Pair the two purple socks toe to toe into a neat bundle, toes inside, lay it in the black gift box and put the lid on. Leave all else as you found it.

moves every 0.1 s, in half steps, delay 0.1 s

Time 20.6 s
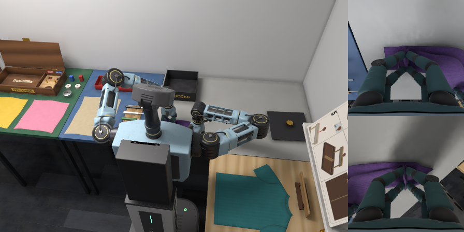C548 R526816498500600500542500409000t518490631i519506631m481508632r481492632e594756464 L486816528501600500599499486000t519508631i519492631m481493632r481508632e421721513

R499484494t500486500i500518500m500516499r500484499 L491476500t500516500i500484500m500483499r500516499e495482494
R499466498t500485501i500520501m500518500r500482500 L490452498t500517502i500481502m500481501r500518501e487472489
R495452507500494500500t500494501i500510501m500510501r500491501 L478430498501496502500t500507501i500490501m500490501r500510501
R490446519499488498500t500499500i500503500m500503500r500497500 L457420495500490500500t500501500i500497500m500497500r500503500
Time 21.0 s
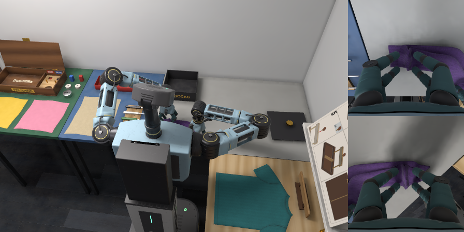C548 R526813498499600500543501409031t518476631i519523631m481523630r481477631e594755464 L484811528500600500599500486031t519524631i519477631m481477631r481523631e420719512

R480458535499480498500r500501500 L426430496500482500500m500501500r500499500
R471478549499472498500t500501500m500499500r500501500 L398446494500474500500i500501500
R467494558500468500500i500499500 L380460495498470501500t500499500
R468504560500468500500 L375466493498470501500e375500464
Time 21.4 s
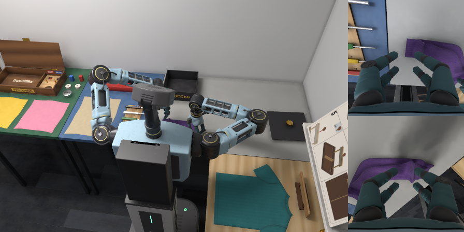C548 R523807504500600500553500415031t518477631i519524631m481524631r481476631e592753469 L472800527501600501600499497031t519524631i519476631m481476631r481523631e408712508

R471506558501468502500 L376470490498470501500e364528465
R475506551503472501500 L381472492498470501500e364552465
R478504541503476501500 L399476492499474503500e389550465
R484502531502482499500 L420482494499480503500e419544470
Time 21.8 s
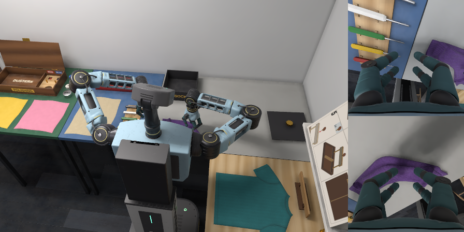C548 R518808513500600500567500426031t518477631i519523631m481524631r481477631e586753476 L452795526502600500599498514030t519523631i519477631m481477631r481523631e386714501

R491502518 L451488496e452532482
L474494498499494503500e474524493
hold
hold
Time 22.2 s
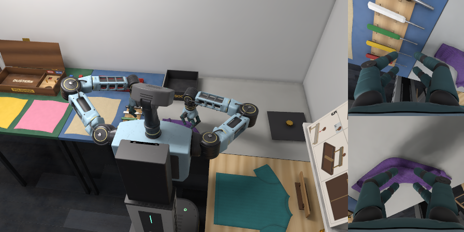C548 R517808517500600500572500430030t518477631i519523631m481524631r481477631e583753480 L444793526501600500598499520030t519523631i519477631m481477631r481523631e375720497

hold
R499498498
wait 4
R501500497 L501498497
hold
hold
R504510498500498500500t500496500i500504500m500504500r500496500 L501500497
R504522498
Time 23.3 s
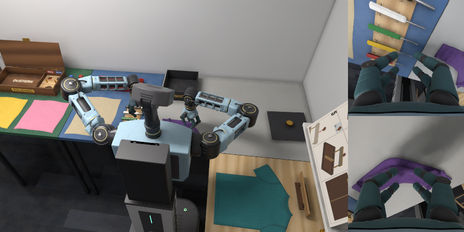C548 R517808517500600500572500430030t518477631i519523631m481524631r481477631e583753480 L444793526500600500598500521030t519523631i519477631m481477631r481523631e375721497

R503532496
R503534496
R503534496
R503530496
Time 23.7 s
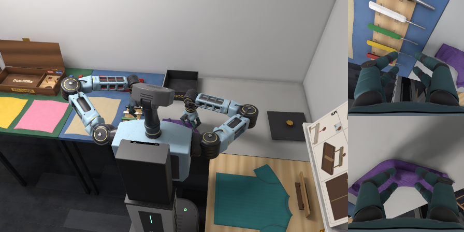C548 R517813516500600500572500431038t518473631i519527631m481527631r481473631e584755479 L444793526500600500598500521030t519523631i519477631m481477631r481523631e375721497

R503522496
hold
hold
hold
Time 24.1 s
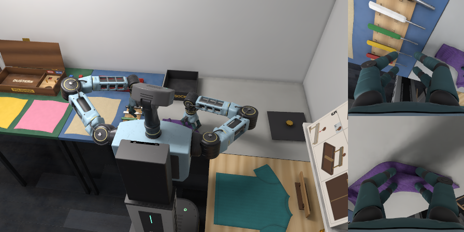C548 R517817516500600500572500431038t518473631i519527631m481527631r481473631e584757479 L444793526500600500598500521030t519523631i519477631m481477631r481523631e375721497

Rt500505500i500495500m500496500r500505500
hold
Rt500505500
Rt500505500i500495500m500496500r500504500
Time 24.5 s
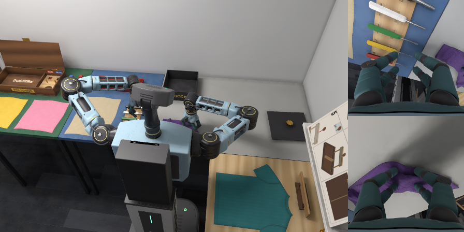C548 R517817516500600500572500431031t518477631i519523631m481525631r481475631e584757479 L444793526500600500598500521030t519523631i519477631m481477631r481523631e375721497

Rt500505500i500495500r500504500
Rt500505500m500496501r500504500
Rt500505500i500495500r500504500
Rt500505500i500496500m500496500r500504500
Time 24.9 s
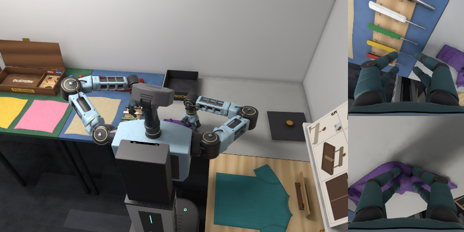C548 R517817516500600500572500431020t518482631i519519631m481521631r481479631e584757479 L444793526500600500598500521030t519523631i519477631m481477631r481523631e375721497

Rt500505500i500496500m500495500r500504500
Rt500505500i500495500m500495500r500501501
Rt500505500r500498501
Rt500505500i500495500m500496500
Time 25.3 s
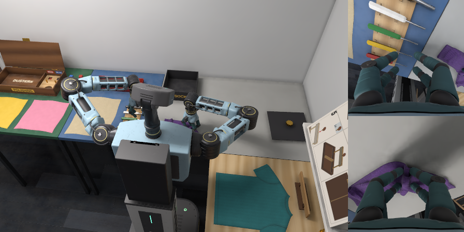C548 R517817516500600500572500431010t518488631i519514631m481517631r481482631e584757479 L444793526500600500598500521030t519523631i519477631m481477631r481523631e375721497

Rt500506500i500495500m500496500
Rt500506500i500495500m500496500r500498500
Rt500506499i500495500m500496500
Rt500507499i500494499m500496500
Rt500502499i500493499m500496500
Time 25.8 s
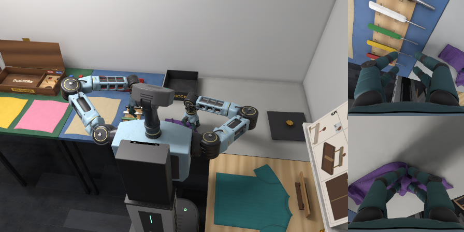C548 R517817516500600500572500431002t518493632i519511632m481513631r481482631e584757479 L444793526500600500598500521030t519523631i519477631m481477631r481523631e375721497

Ri500497499m500499501
Rt500514493i500479490m500485493r500517494
Rt500525485i500465477m500470481r500532484
Rt500533477i500456463m500463469r500541472
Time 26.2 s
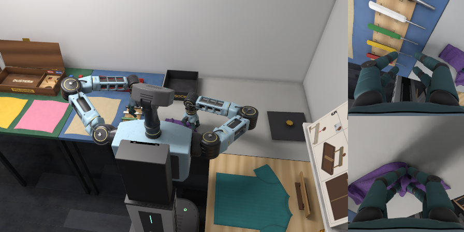C548 R518817516500600500572500431000t518493632i519510632m481506629r481486629e584757479 L444793526500600500598500521030t519523631i519477631m481477631r481523631e375721497

Rm500465471r500537474
R496490502
R490466507i500457464
R481440516
R472418524
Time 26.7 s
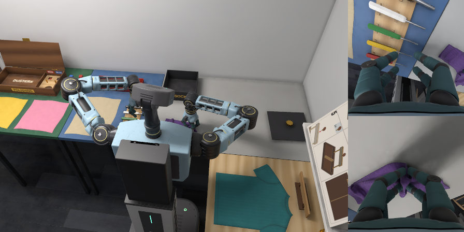C548 R517815517500600500572500431000t518494632i519510632m481505629r481487629e583756479 L444793526500600500598500521030t519523631i519477631m481477631r481523631e375721497

R461412534
R451414544
R444420552
R439426556
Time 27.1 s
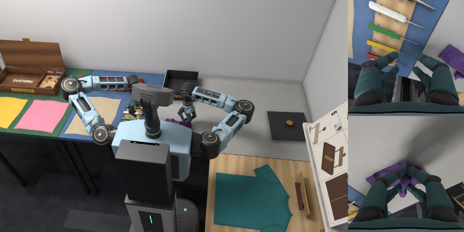C548 R511802522500600500572500431000t518494632i519510632m481505629r481487629e578751485 L444793526500600500598500521030t519523631i519477631m481477631r481523631e375721497

R442434553
R449444545
R462460531
R480476517
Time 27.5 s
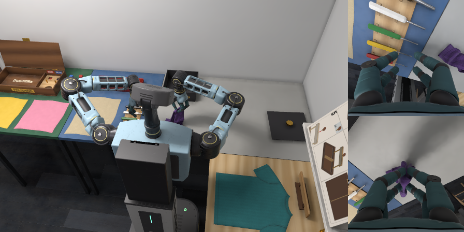C548 R502791531500600499572499431000t518494632i519510632m481505629r481487629e567746493 L444793526500600500598500521030t519523631i519477631m481477631r481523631e375721497

hold
R498496501
hold
hold
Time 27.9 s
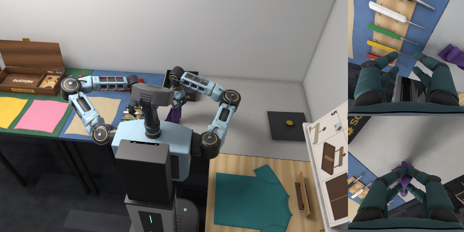C548 R499788534500600500572500431000t518494632i519510632m481505629r481487629e563745494 L444793526500600500598500521030t519523631i519477631m481477631r481523631e375721497

R503500496
R514510484
R530520471
R543534457
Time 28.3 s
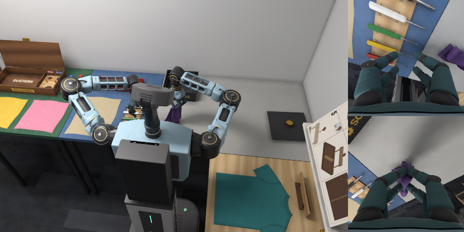C548 R499788533500600500572500431000t518494632i519510632m481505629r481487629e564745494 L443793526500600500598500521030t519523631i519477631m481477631r481523631e375721497

R553542450
R554550447
R552556448
R548562450
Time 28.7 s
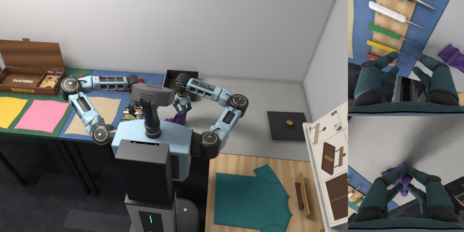C548 R507794526500600501572500431000t518494632i519510632m481505629r481487629e573748489 L444793526500600500598500521030t519523631i519477631m481477631r481523631e375721497

R546566454
R545566456
R541564458
R535558464
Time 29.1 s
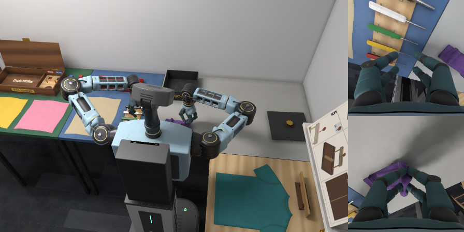C548 R515805519500600500572500431000t518494632i519510632m481505629r481487629e582753481 L444793526500600500598500521030t519523631i519477631m481477631r481523631e375721497

R526546473
R514530484
R507514492
hold
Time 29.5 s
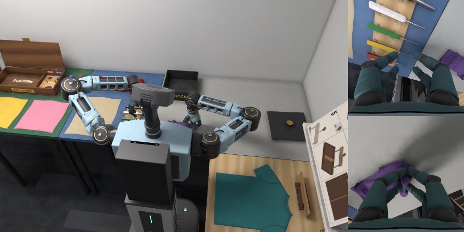C548 R520814514500600500572500431000t518494632i519510632m481505629r481487629e586756476 L444793526500600500598500521030t519523631i519477631m481477631r481523631e375721497

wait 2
R499498498t500531478i500457465m500466472r500535475
Rt500520486i500468477m500477483r500526484
R499496498t500497497i500494494m500501498r500504498
R499492498t500480499i500516499m500520502r500487502
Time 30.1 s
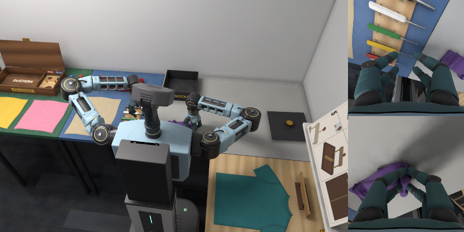C548 R520814514500600500572500431000t518493631i519509632m481506629r481487629e586757476 L444793526500600500598500521030t519523631i519477631m481477631r481523631e375721497

R499472498t500478500i500521500m500523502r500483502
R497450499500496500500t500480501i500522501m500523502r500481502
R484440508500486500500t500492500i500511500m500511501r500491501
R466446518500472500500t500499500i500503500m500503500
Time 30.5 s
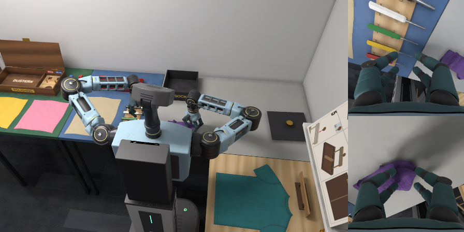C548 R520809514500600500573500432040t518471631i519528631m481528631r481472631e586755476 L444793526500600500598500521030t519523631i519477631m481477631r481523631e375721497

R452466525500462500500r500501500e459480546
R443484530500456500500 Le501500502
R443496530500454500500m500499500e452494545
R445500529501456502500
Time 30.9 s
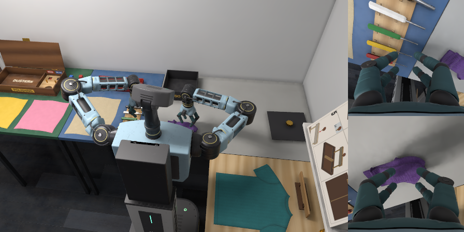C548 R512804518500600500586500449041t518472631i519529631m481529631r481471631e581752482 L444793526500600500598500521030t519523631i519477631m481477631r481523631e375722497

R454504524501462502500
R465502518501472502500
R478502509503482501500
R488500504
